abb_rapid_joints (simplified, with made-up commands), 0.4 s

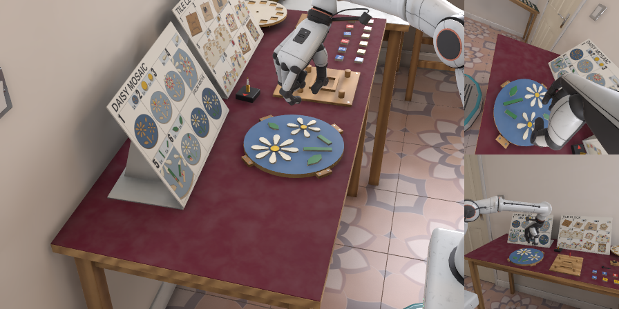R joints 42 26 73 -3 109 -135, 541 -284 118, -9 -2 -100, 55 83 -7, 23, tips 23 35 154, 24 97 157, 9 62 105, -14 57 93, -30 55 84. Torso joints 321. Base. Camera 289 1040 969, 26 -75 -61, -95 -31 -3
MoveAbsJ [41.8,25.7,73.4,-2.7,108.9,-134.9], v10, fine, tool0;
g_MoveTo 23.2;
Set_thumb [23.4,35.1,154.4];
Set_index [23.9,97.5,156.6];
Set_middle [9.1,61.7,104.8];
Set_ring [-14.2,57.4,93.3];
Set_little [-30.5,55.1,84.5];
Set_torso [320.6];
Set_base [0.0,0.0,0.0];

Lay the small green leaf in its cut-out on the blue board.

MoveAbsJ [43.2,23.1,74.3,-5.4,113.0,-136.9], v100, fine, tool0;
g_MoveTo 22.3;
Set_thumb [23.4,35.7,154.4];
Set_ring [-14.3,57.3,93.5];
Set_little [-29.7,55.3,83.8];
Set_base [-0.1,0.0,0.0];
